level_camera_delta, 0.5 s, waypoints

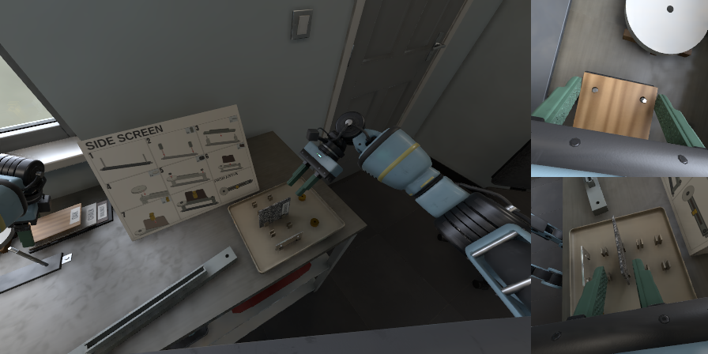R 86 425 363, -64 68 -36, -48 1 88, 32. L -671 514 281, -39 89 -24, -51 0 86, 89. Base. Head -4 47. Camera 558, 0 73 69, 100 0 0

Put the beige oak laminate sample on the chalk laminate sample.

R500500500 L500503500500500500486 B500500500
